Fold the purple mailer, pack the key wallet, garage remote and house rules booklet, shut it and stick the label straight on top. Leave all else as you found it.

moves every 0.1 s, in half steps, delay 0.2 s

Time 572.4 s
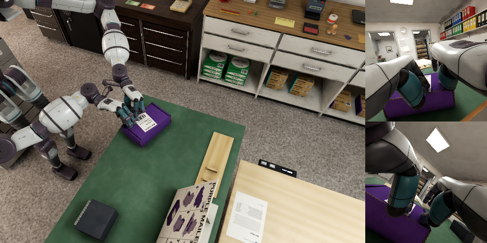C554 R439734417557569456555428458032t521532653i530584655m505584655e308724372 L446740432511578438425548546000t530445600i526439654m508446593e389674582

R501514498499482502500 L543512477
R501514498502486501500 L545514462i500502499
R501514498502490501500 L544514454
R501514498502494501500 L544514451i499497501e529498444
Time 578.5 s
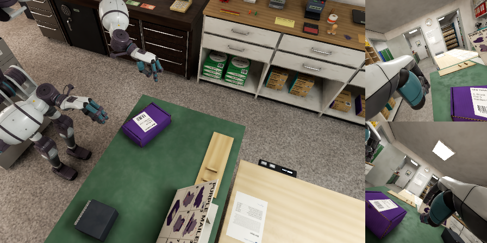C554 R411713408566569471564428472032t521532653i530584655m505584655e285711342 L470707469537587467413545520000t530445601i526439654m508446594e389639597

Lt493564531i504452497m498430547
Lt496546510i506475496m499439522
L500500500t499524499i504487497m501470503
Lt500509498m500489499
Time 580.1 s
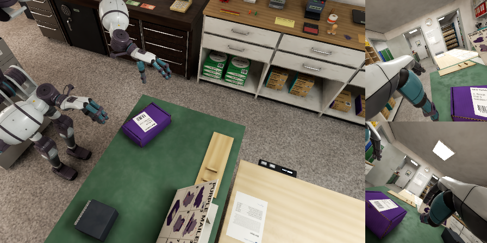C554 R411713408566569471564428472032t521532653i530584655m505584655e285711342 L470707469537587467413545520119t522514652i530370653m506370654e389639597

hold
hold
hold
hold
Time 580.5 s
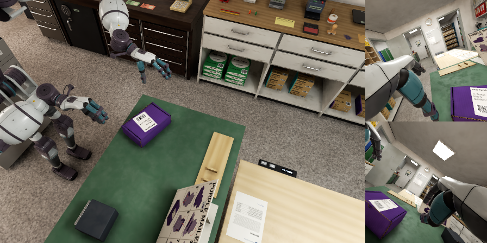C554 R411713408566569471564428472032t521532653i530584655m505584655e285711342 L470707469537587467413545520119t522514652i530370653m506370654e389639597

done
